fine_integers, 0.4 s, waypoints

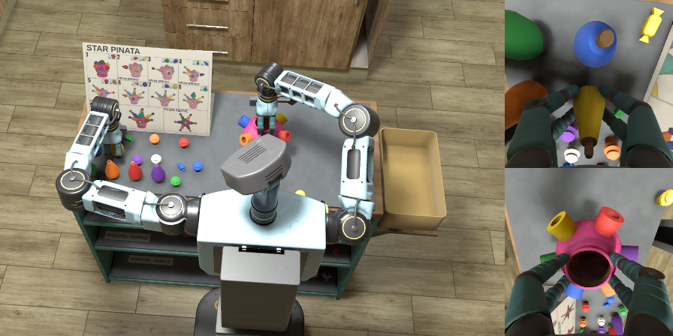R 487 4 1033, 0 0 -100, -100 -8 0, 54, tips 18 -35 131, 19 36 131, -19 36 131, -19 -35 131. L 430 489 907, 0 0 -100, 100 8 0, 25, tips 19 20 130, 19 -21 130, -19 -21 131, -19 22 130. Base. Camera -635 45 2566, 53 -1 -85, 5 -100 4
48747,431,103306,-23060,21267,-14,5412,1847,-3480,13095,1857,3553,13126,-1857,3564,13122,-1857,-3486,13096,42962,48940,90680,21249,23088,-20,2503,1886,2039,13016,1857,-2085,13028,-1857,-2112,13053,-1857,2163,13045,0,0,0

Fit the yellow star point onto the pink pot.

48795,459,103911,-25594,18207,6,3912,1841,-2223,12810,1857,1444,12645,-1857,1452,12727,-1857,-1524,12707,42939,48735,93010,21350,23047,-3,1046,1860,1003,12690,1857,-374,12407,-1857,-412,12453,-1857,389,12409,37,38,0
